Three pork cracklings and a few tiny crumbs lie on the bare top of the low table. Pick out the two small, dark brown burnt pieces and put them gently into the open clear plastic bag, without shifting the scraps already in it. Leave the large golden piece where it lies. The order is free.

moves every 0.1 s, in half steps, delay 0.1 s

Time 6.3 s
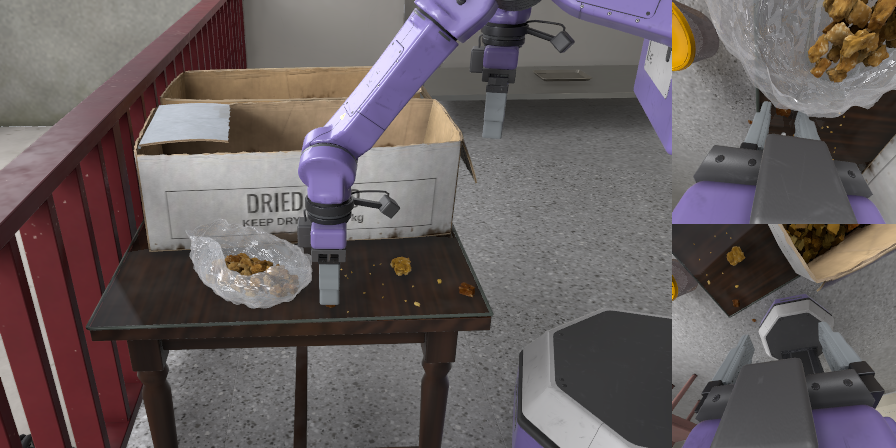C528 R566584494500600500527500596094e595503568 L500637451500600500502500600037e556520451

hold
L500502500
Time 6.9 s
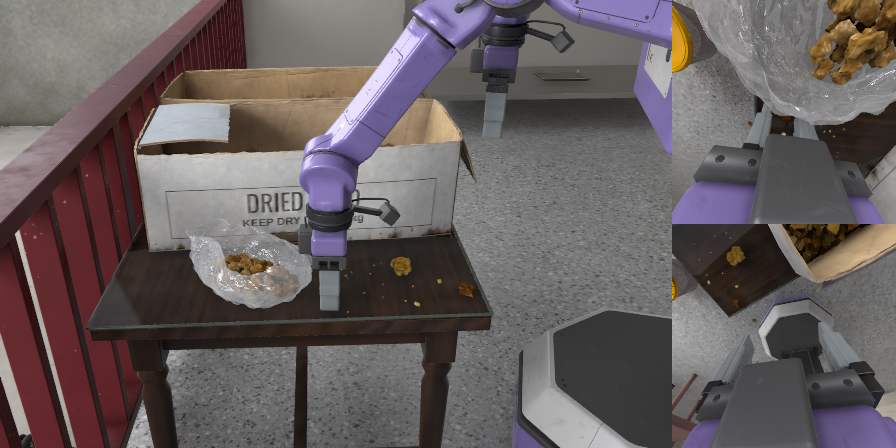C528 R566584494500600500527500596094e595503568 L500640451499600500502500600034e556522451

L500500500500500500497
L500500500500500500497
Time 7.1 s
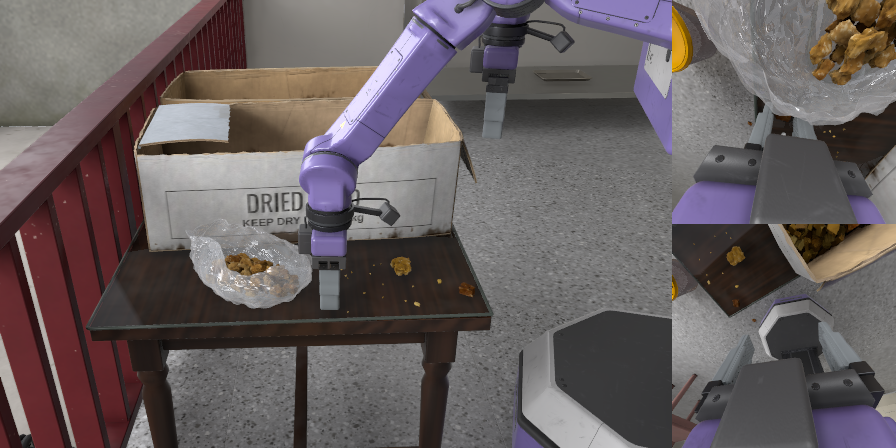C528 R566584494500600500527500596094e595504568 L500640451499600500502500600031e556522451

L500500500500500500497
L500500500500500500497
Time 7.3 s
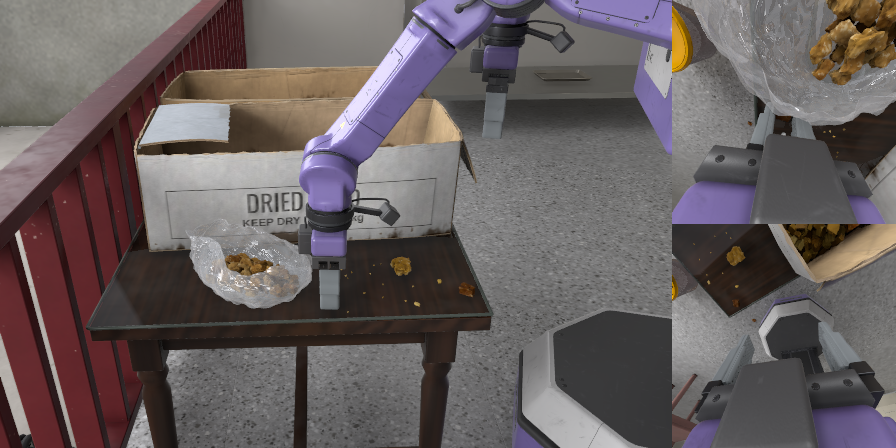C528 R566584494500600500527500596094e595503568 L500640451499600500502500600028e556522451

L500500500500500500497
L500500500500500500497
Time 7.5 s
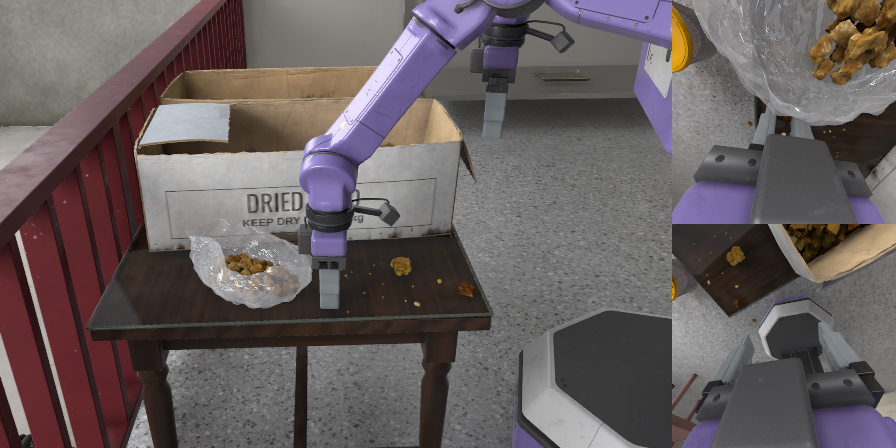C528 R566584494500600500527500596094e595503568 L500640451499600500502500600025e556522451

L500498500500500500497
hold
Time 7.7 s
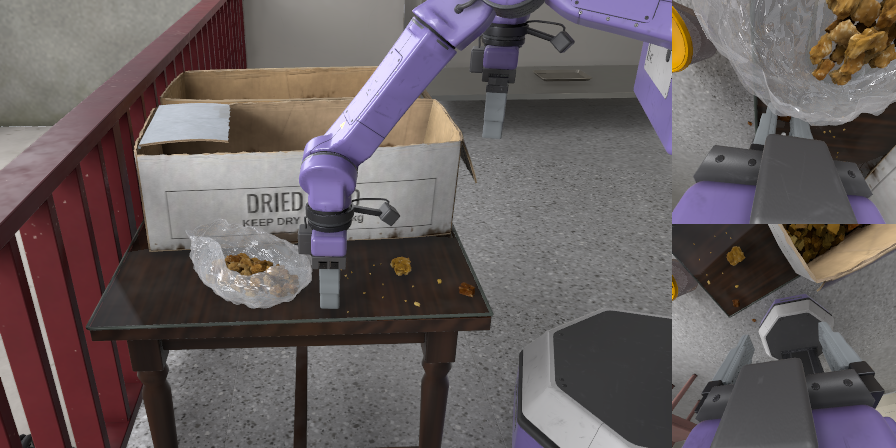C528 R566584494500600500527500596094e595503568 L500640451499600500502500600022e556522451

L500498500500500500497
L500500500
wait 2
L500492500
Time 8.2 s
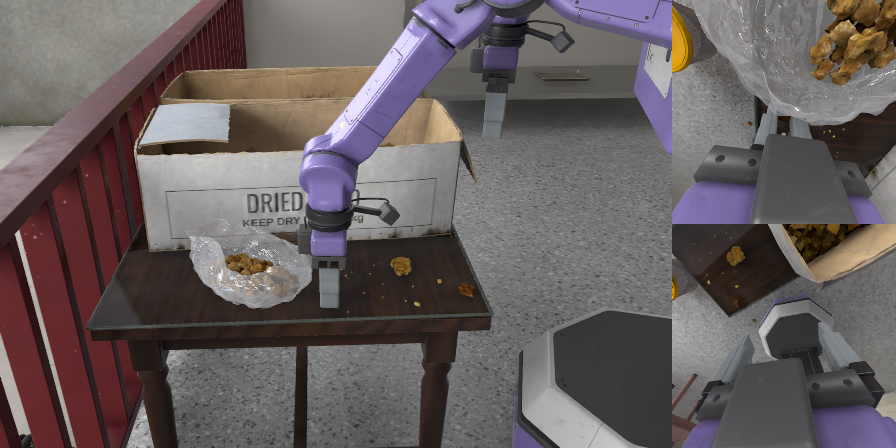C528 R566584494500600500527500596094e595503568 L500640451499600500503500600021e556522451

L500480500
L500464500500508500500
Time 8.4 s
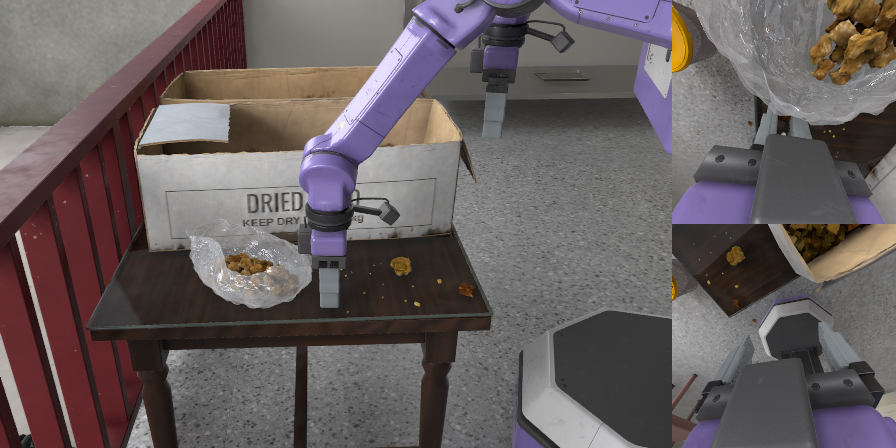C528 R566584494500600500527500596094e595504568 L500639451499600500502500600021e556522451

L500452500500518500500
L497436499500530500500
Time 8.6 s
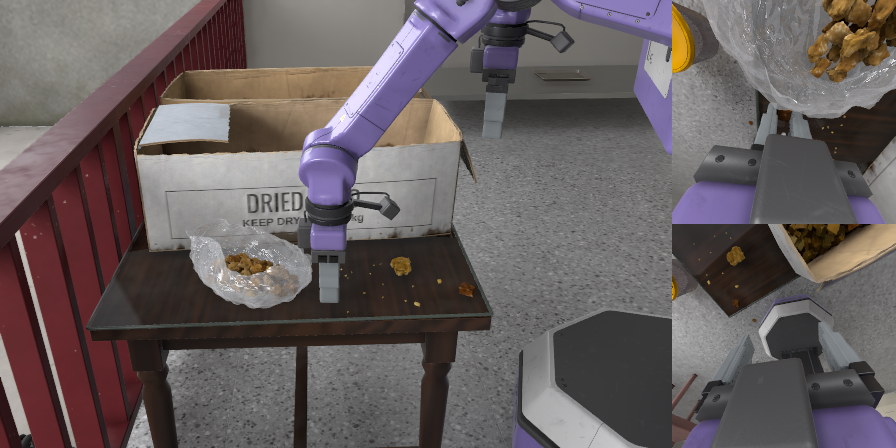C528 R566584494500600500527500596094e595504568 L500636452499600500504500600021e556520451

L495426498498538501500
L488420500499544503500
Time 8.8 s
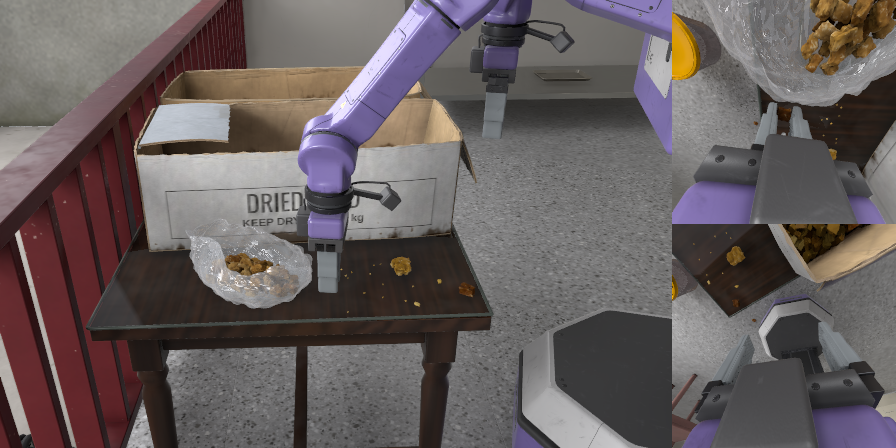C528 R566584494500600500527500596094e595504568 L499631451499600500513500599021e557516450

L479420500499546503500
L465424499499546503500
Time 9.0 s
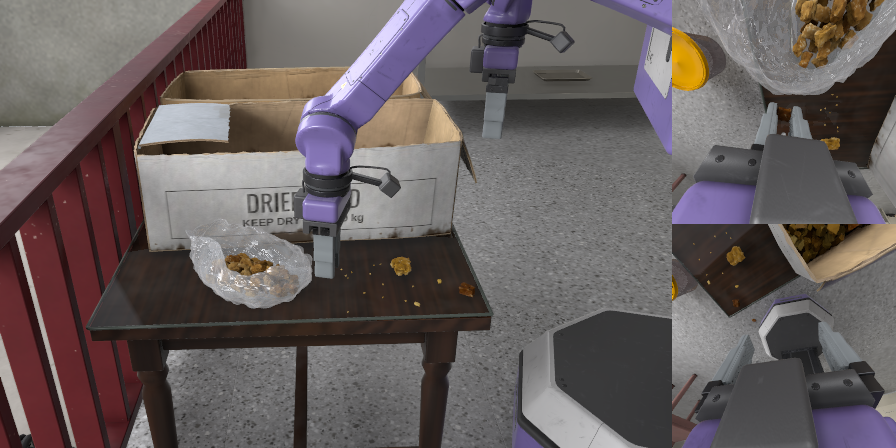C528 R566584494500600500527500596094e595504568 L498624451498600500525500597021e559511449

L452432499498546501500
L436450499498548501500
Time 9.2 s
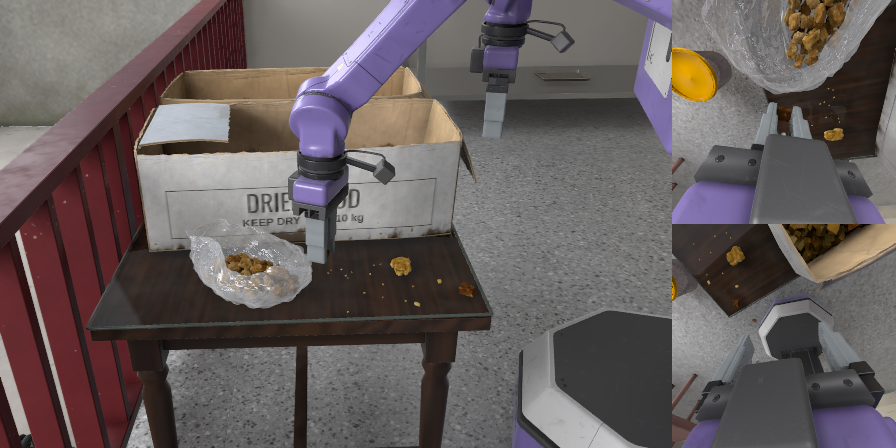C528 R566584494500600500527500596094e595504568 L496618451497600500538501593021e559508448

L427466499498548501500e477532478
L424484498499546503500e471548477
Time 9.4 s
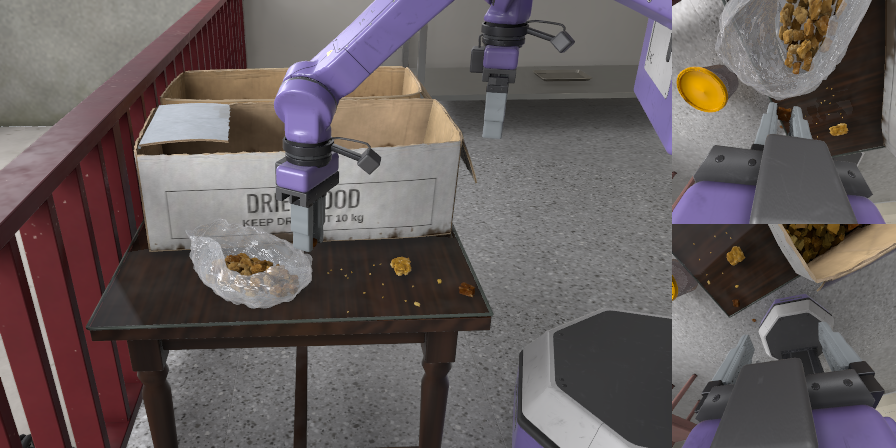C528 R566584494500600500527500596094e595504568 L490614451497600500550501587021e559507446

L428494498499546503500e472556479
L437504498499546503500
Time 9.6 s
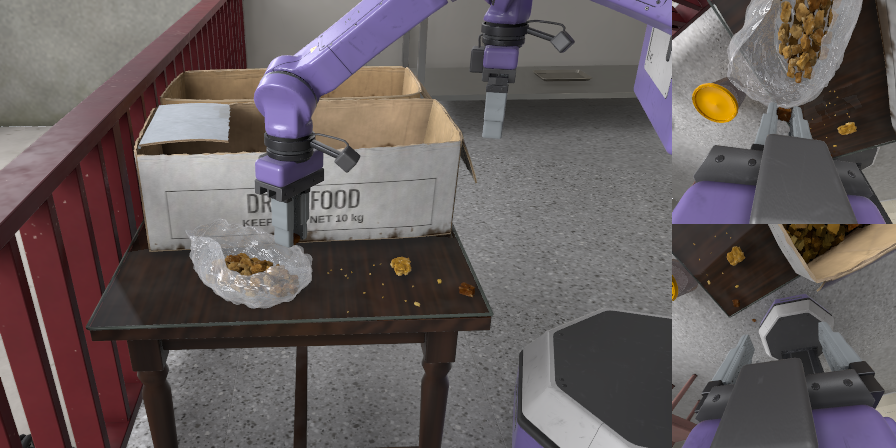C528 R566584494500600500527500596094e595503568 L484613451497600500561502579021e557511444

L449508498499546503500
L465512499499540503500
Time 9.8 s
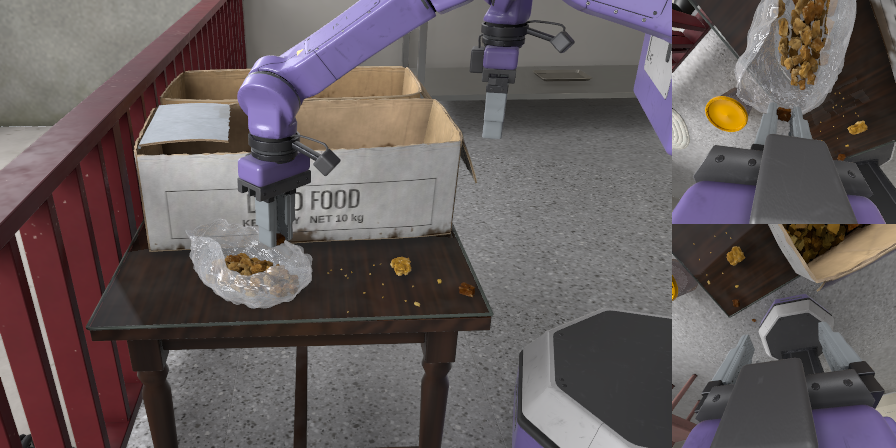C528 R566584494500600500527500596094e595504568 L479613451497600501571502571021e554516442

L478514501499534503500
hold
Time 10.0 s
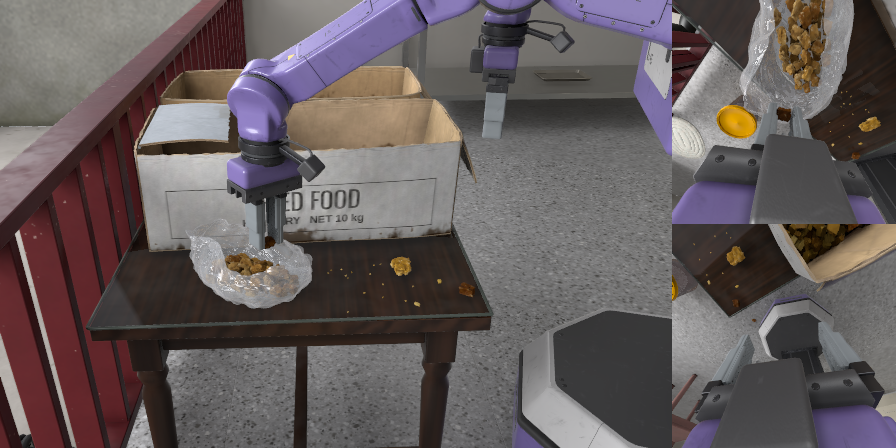C528 R566584494500600500527500596094e595504568 L476614451496600501579503562021e553520440

L496506500
L499500498501504502500
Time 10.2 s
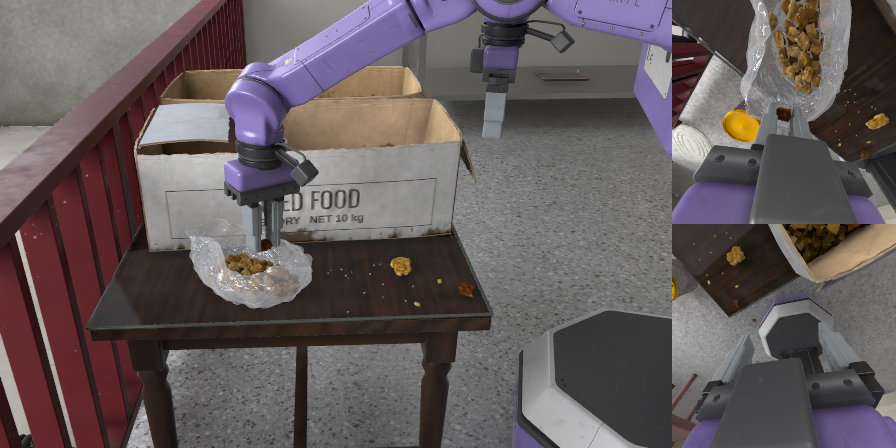C528 R566584494500600500527500596094e595504568 L475615451496600501582503557021e552522440

L500500500
hold
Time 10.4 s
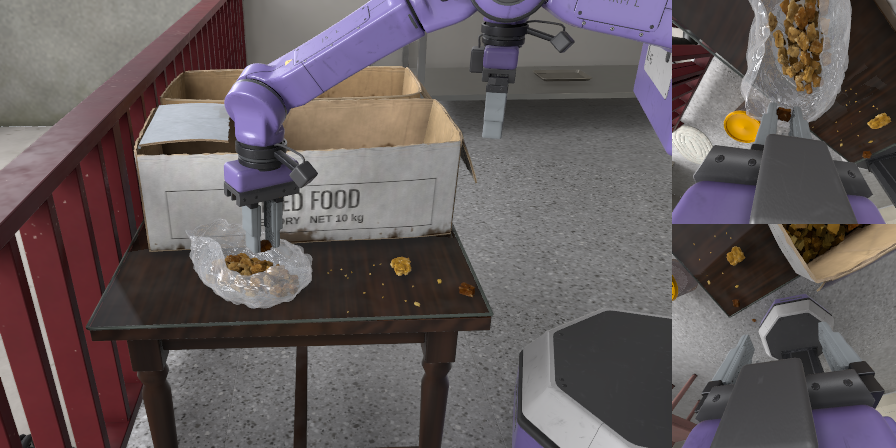C528 R566584494500600500527500596094e595504568 L475615451495600501583503556021e552522440

hold
L500520500
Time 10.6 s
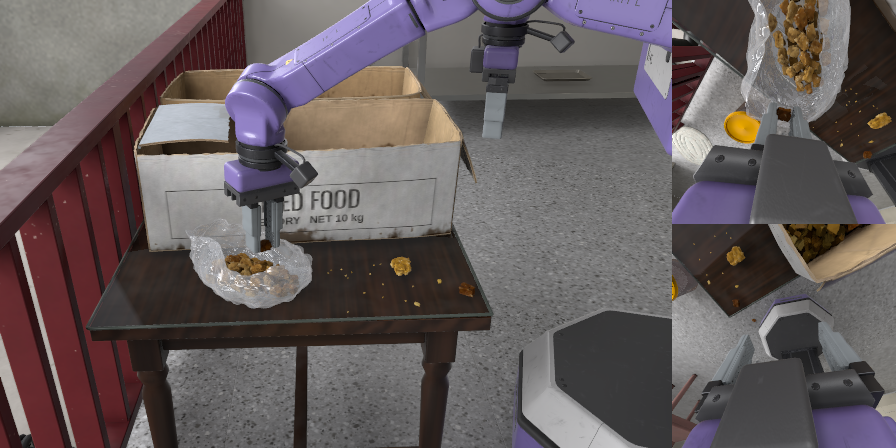C528 R566584494500600500527500596094e595504568 L475615451495600501583503556021e552522439

L500542500
L500566500
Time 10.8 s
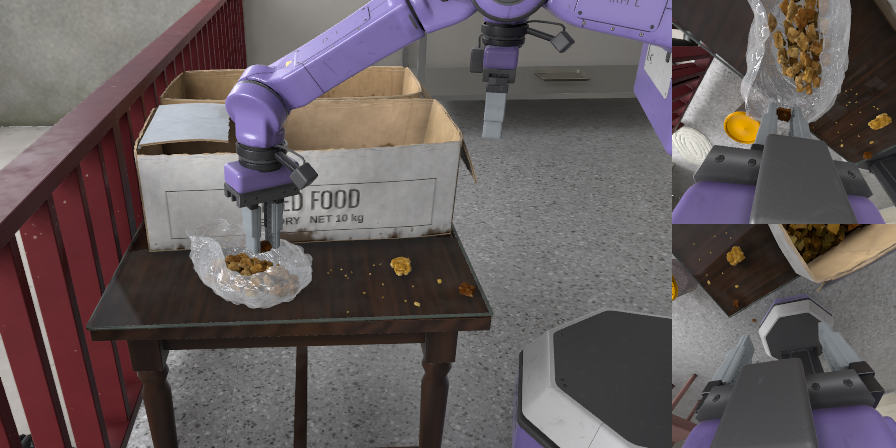C528 R566584494500600500527500596094e595504568 L475616451495600501583503556021e552522439

L498578501499500503500
L496580502
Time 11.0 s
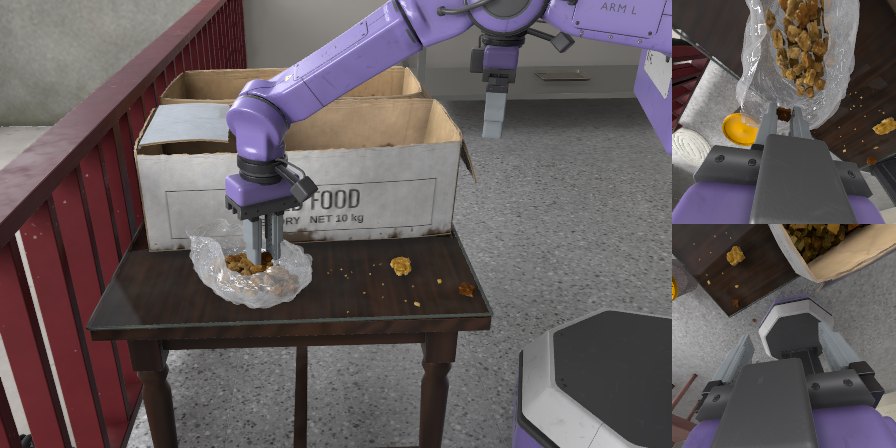C528 R566584494500600500527500596094e595504568 L475622451495600501583503556021e551526439

L496572502
L496558502501500502500
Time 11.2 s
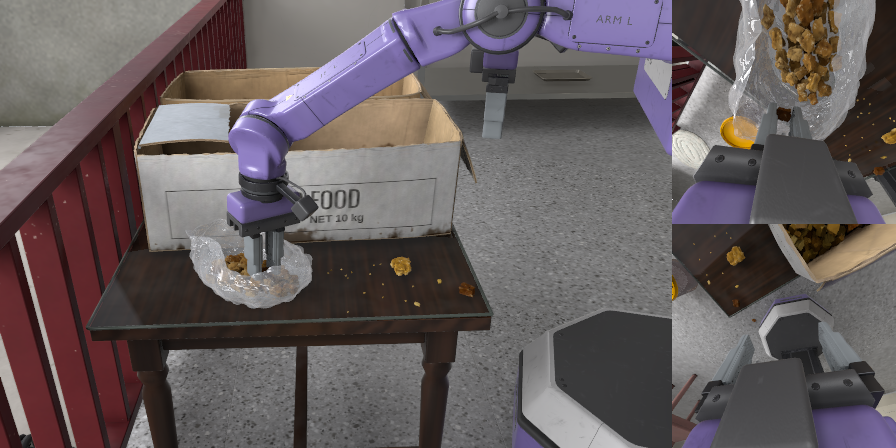C528 R566584494500600500527500596094e595504568 L475628451494600501583504556021e551531439

L498542501
L498526501
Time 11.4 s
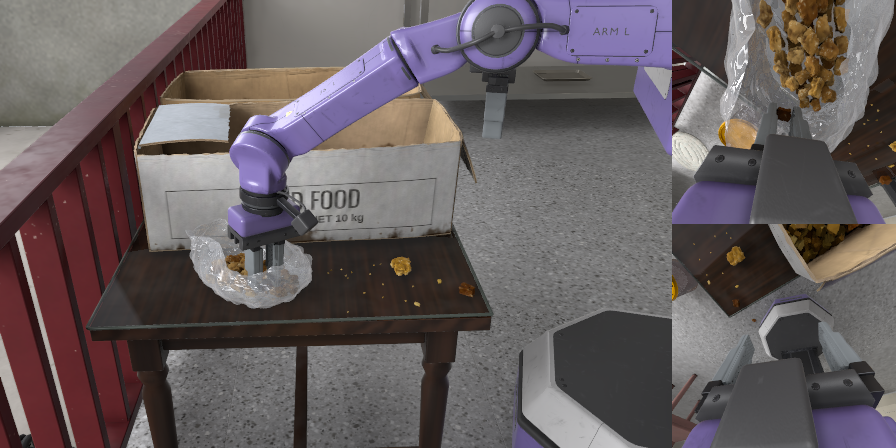C528 R566584494500600500527500596094e595504568 L474633451494600501583504556021e550536439

L498514501501500502506
hold
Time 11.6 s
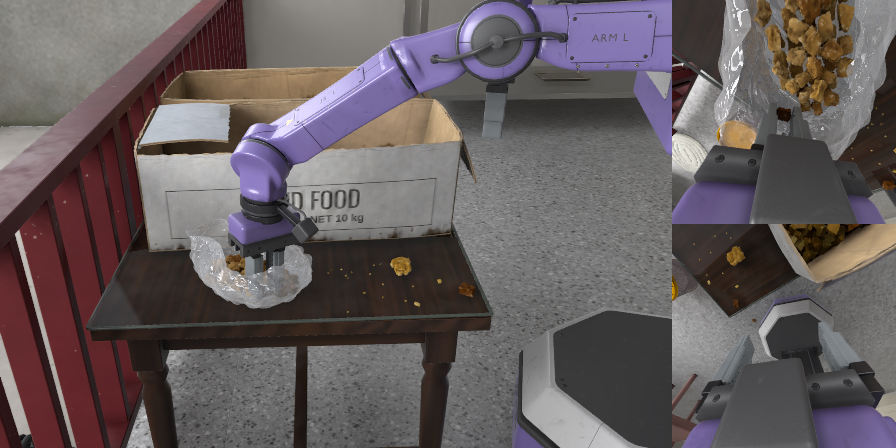C528 R566584494500600500527500596094e595504568 L474635451494600501583504556021e550539439

hold
hold
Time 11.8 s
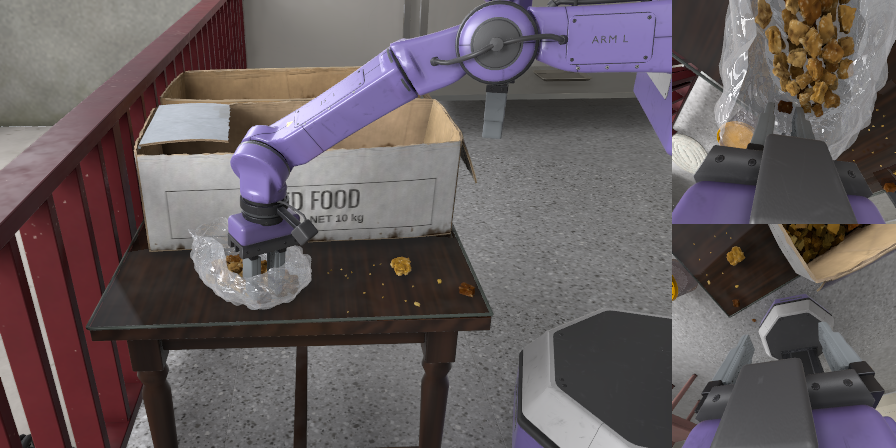C528 R566584494500600500527500596094e595504568 L474636451493600502583505556027e550540439

hold
hold
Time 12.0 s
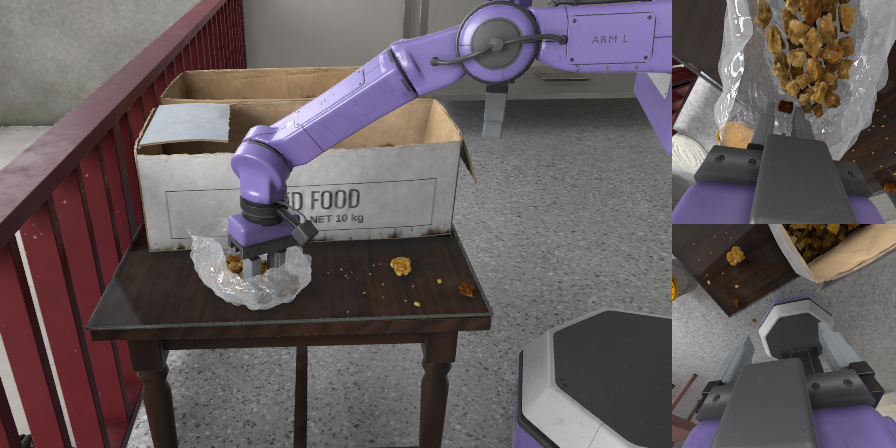C528 R566584494500600500527500596094e595504568 L474636451493600502583505556027e550540439

L502496499
L502478499
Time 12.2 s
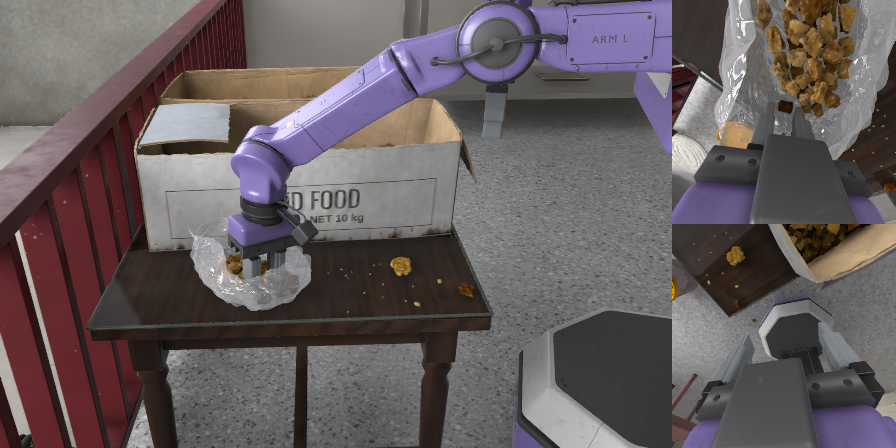C528 R566584494500600500527500596094e595504568 L474636451493600502583505556027e550540439

L504454498
L506416499500498500500
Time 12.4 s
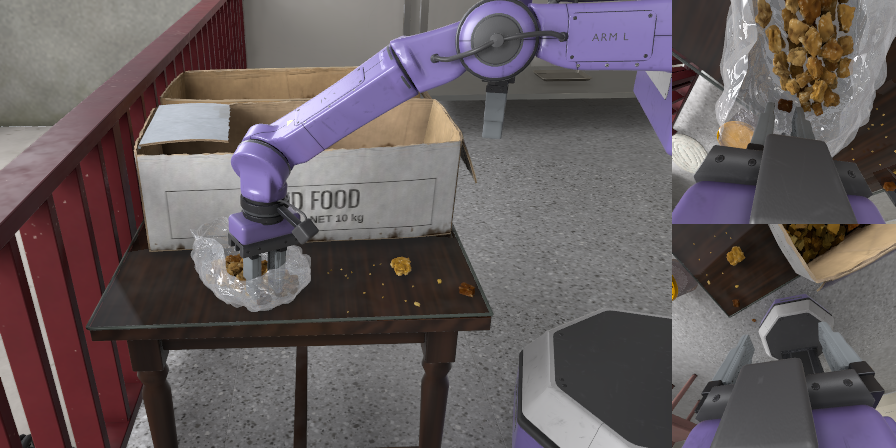C528 R566584494500600500527500596094e595504568 L474634451493600502583505556027e550539439

L512388498499494498519
L539382497499492498500
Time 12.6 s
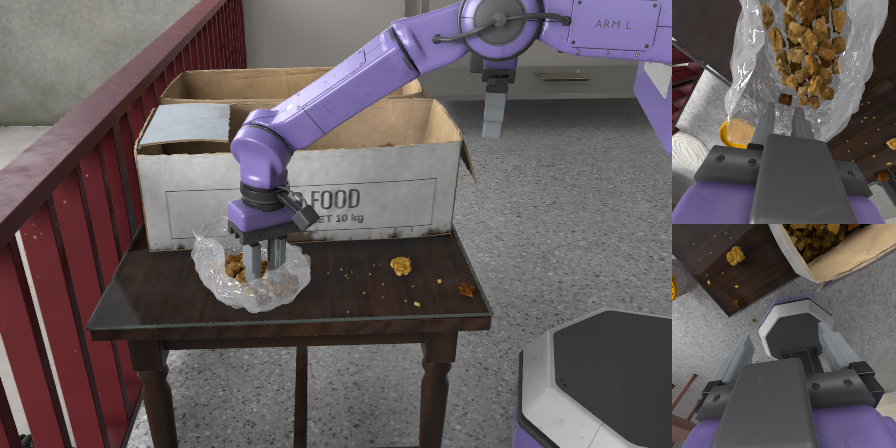C528 R566584494500600500527500596094e595504568 L475628451493600502582505557032e550533439

L572396495499490498500
L610430492501490497500e558356523
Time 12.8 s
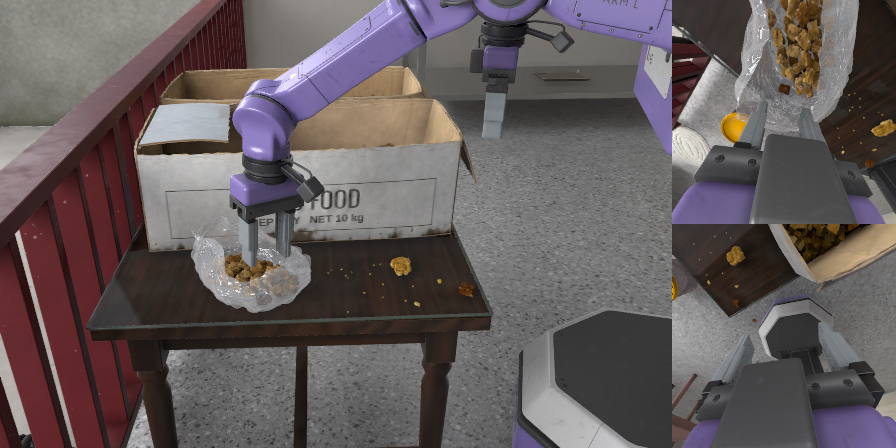C528 R566584494500600500527500596094e595504568 L477618451493600501581505559046e552523440

L635460492500490496500e565372524
L647484490500490496500e567392523
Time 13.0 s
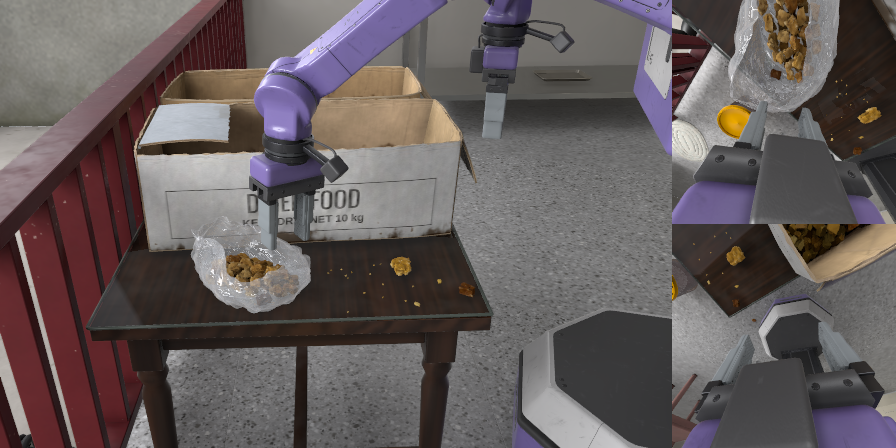C528 R566584494500600500527500596094e595504568 L486612450493600502579504561046e556510441

L652494490497488495500
L654496489500488496500
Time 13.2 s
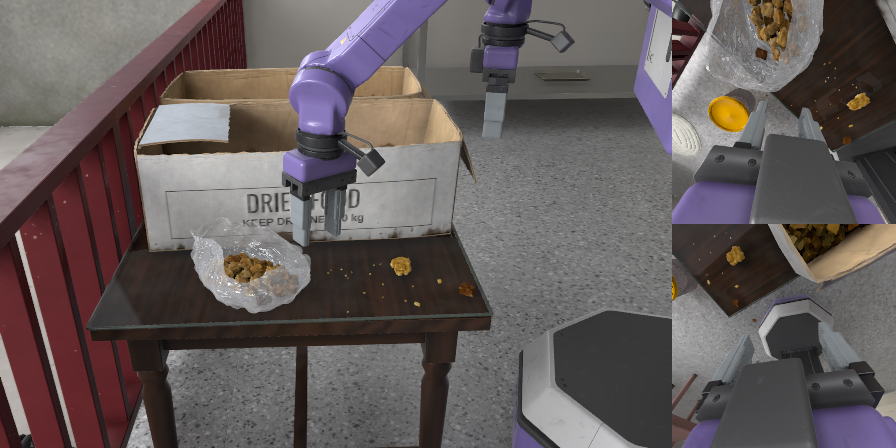C528 R566584494500600500527500596094e595504568 L498611450494600501578504563046e561501443

L655498491500488496500
L655498491500490496500
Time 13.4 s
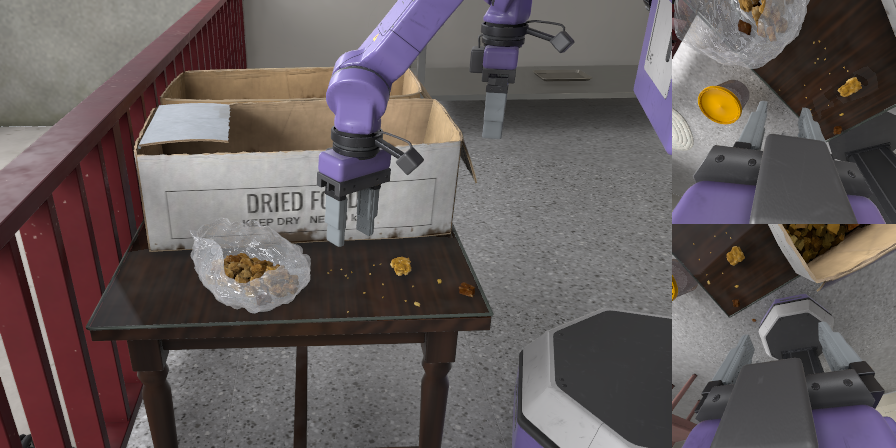C528 R566584494500600500527500596094e595504568 L510610449495600501575503566046e567494445

L655498491500490496500
L655498491500490496500
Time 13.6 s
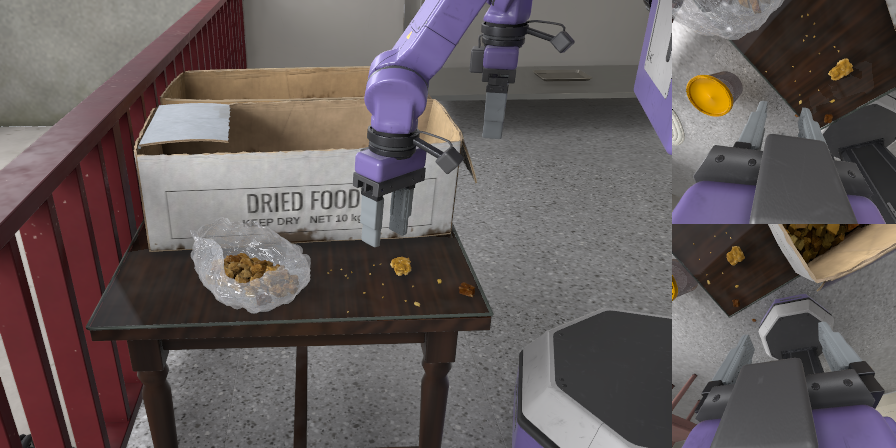C528 R566584494500600500527500596094e595504568 L523610449496600501574503568046e572488445

L652502494500490496500
L636520508500490496500
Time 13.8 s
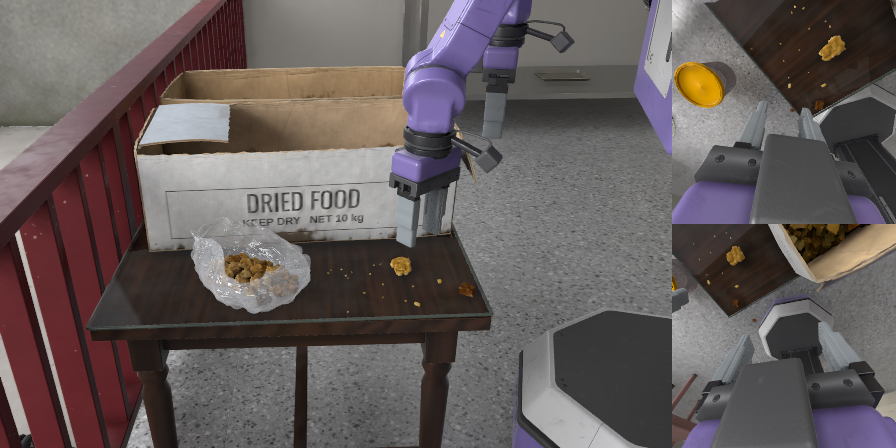C528 R566584494500600500527500596094e595504568 L535610448496600501572502570046e577483445

L615544526500488496500
L573568547499488494500
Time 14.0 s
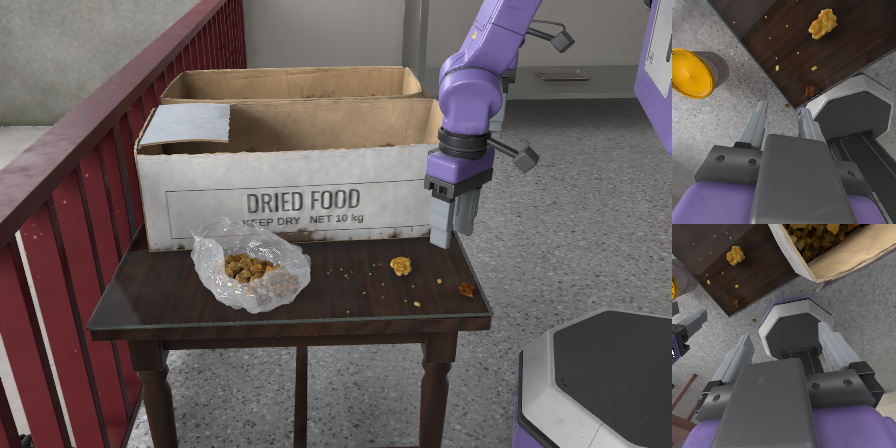C528 R566584494500600500527500596094e595504568 L546611449497600501570502572046e582480445

L536582558500488496500
L509574554500492496500
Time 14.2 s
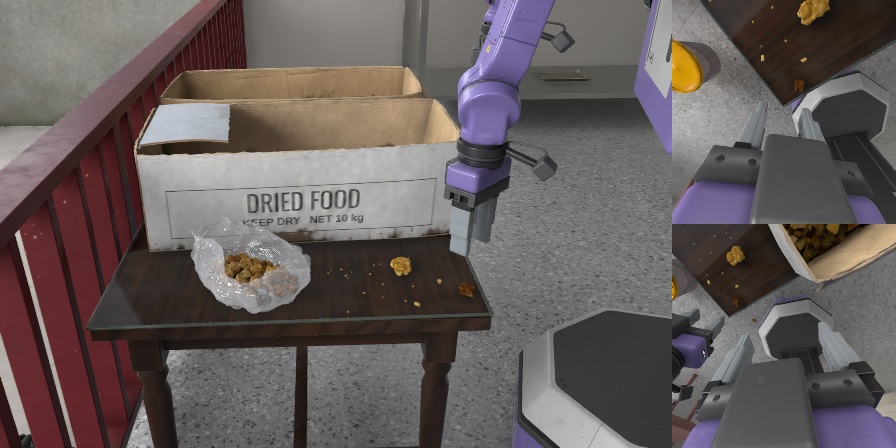C528 R566584494500600500527500596094e595504568 L552617453498600500567501574046e581482447

L501558543501492497500
L498534526
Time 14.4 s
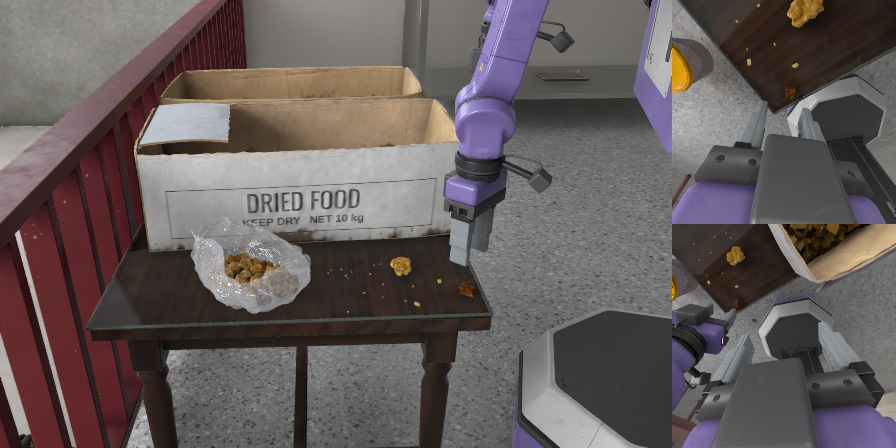C528 R566584494500600500527500596094e595504568 L552624457500600500565500576046e577487452

hold
hold
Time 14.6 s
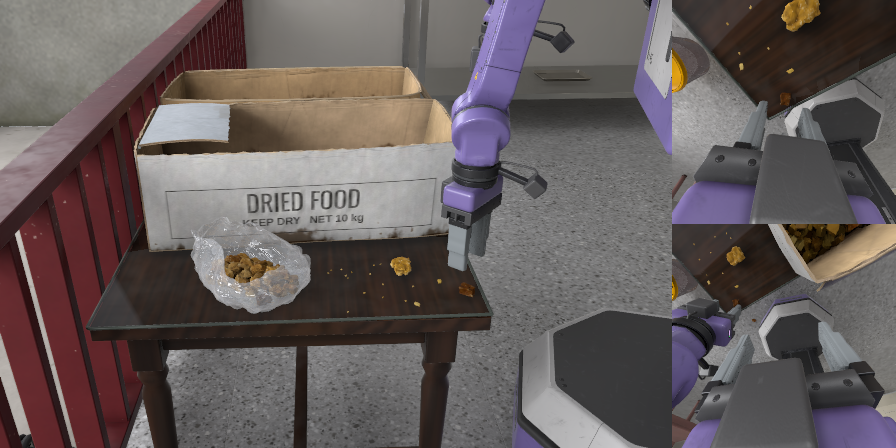C528 R566584494500600500527500596094e595503568 L553626459500600500564500577046e575490454

hold
hold
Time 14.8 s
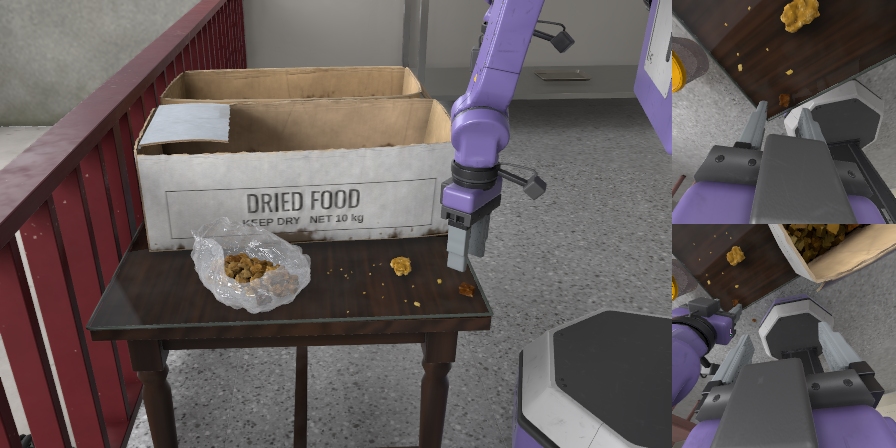C528 R566584494500600500527500596094e595503568 L552627459500600500564500577046e575491454

hold
hold
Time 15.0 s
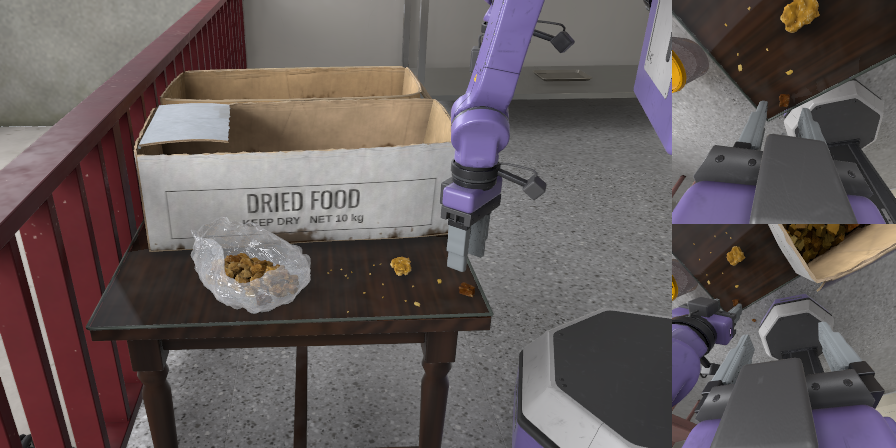C528 R566584494500600500527500596094e595504568 L552627459500600500564500577046e575491454

hold
hold
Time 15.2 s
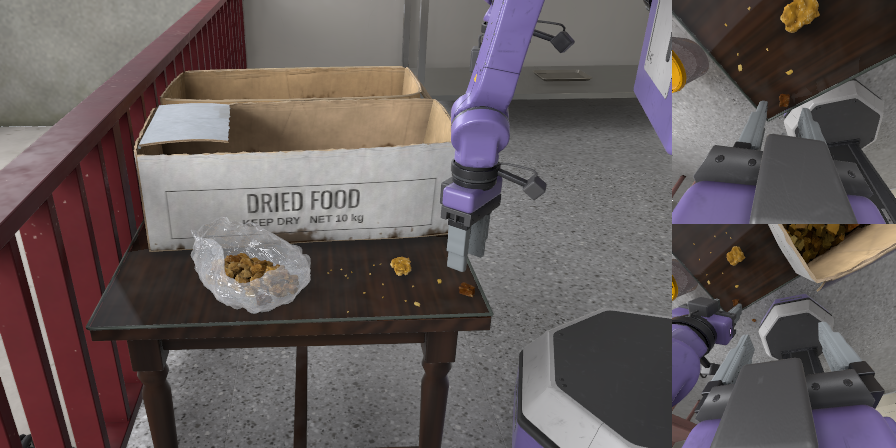C528 R566584494500600500527500596094e595504568 L552627459500600500564500577046e575491454

L502520499500496500497
L503538501500492500500
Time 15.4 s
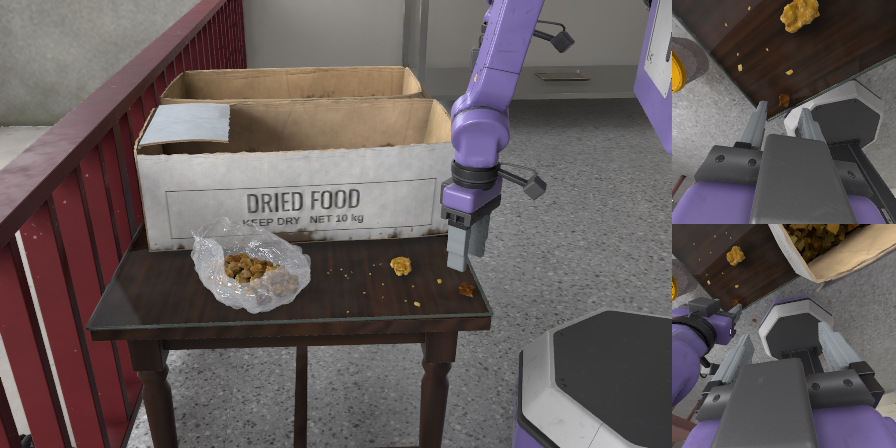C528 R566584494500600500527500596094e595504568 L552627459500600500564500577045e575491454

L503558501500488500497
L503562501500486500500
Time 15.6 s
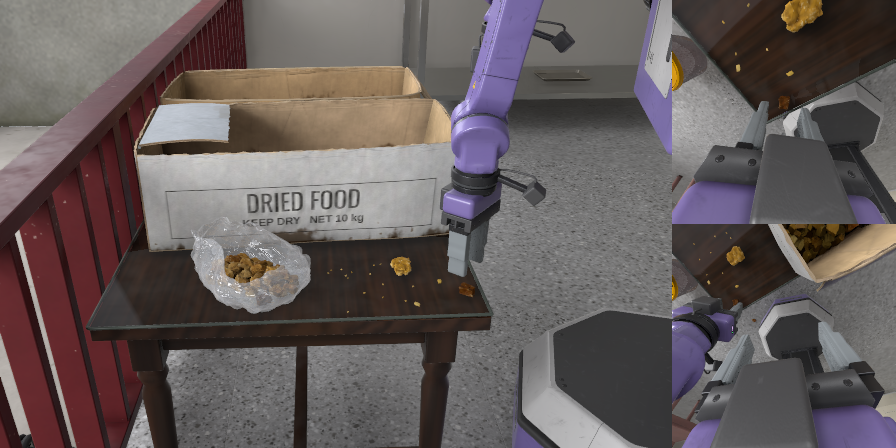C528 R566584494500600500527500596094e595504568 L553630459500600500562500578040e573493455

L502554499500490500497
L502542499
